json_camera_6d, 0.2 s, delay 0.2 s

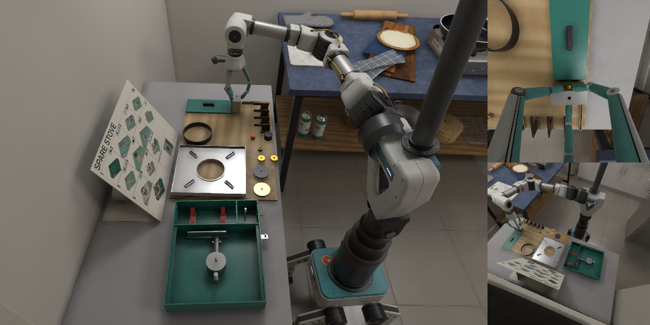R -41 -288 1436, -4 66 75, 50 -63 59, 32, tips 0 -20 197, 16 6 197, -27 16 200. Base. Camera 963, 4 -66 -75
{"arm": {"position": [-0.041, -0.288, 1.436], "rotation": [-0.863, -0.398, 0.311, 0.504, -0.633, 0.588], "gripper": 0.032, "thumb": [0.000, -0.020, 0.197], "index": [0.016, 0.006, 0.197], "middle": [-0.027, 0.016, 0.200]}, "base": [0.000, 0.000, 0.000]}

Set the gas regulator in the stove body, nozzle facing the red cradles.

{"arm": {"position": [-0.040, -0.300, 1.423], "rotation": [-0.863, -0.397, 0.311, 0.503, -0.633, 0.588], "gripper": 0.016, "thumb": [0.000, -0.012, 0.195], "index": [0.002, 0.002, 0.192], "middle": [-0.002, 0.001, 0.192]}, "base": [0.000, 0.000, 0.000]}
